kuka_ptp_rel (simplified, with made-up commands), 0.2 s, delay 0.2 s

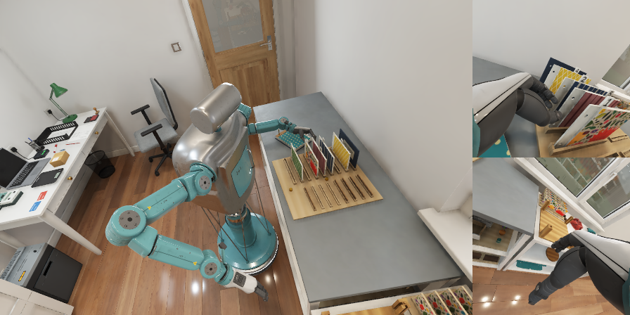R joints 29 121 -63 130 44 -14 61, 322 -467 163, 0 0 -100, 100 0 0, 96, tips 15 -12 123, 21 106 124, 4 106 125. L joints -21 27 37 96 107 -48 -3, 385 441 93, 51 -78 -36, -84 -55 -2, 18, tips 15 -30 125, 21 -63 126, 4 -63 125. Torso joints 327. Base. Camera 549 -661 1076, -40 61 -68, 91 37 -20

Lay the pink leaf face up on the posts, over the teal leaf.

L: PTP_REL {A1 0.24, A2 -0.18, A3 -0.46, A4 0.09, A5 -0.36, A6 0.35, A7 0.07}
L: GRIP(16.0)
L: SET_thumb({thumb_x -0.1, thumb_y -3.5, thumb_z 0.0})
L: SET_index({index_x 0.0, index_y 3.5, index_z 0.0})
L: SET_middle({middle_x 0.0, middle_y 2.5, middle_z 0.0})
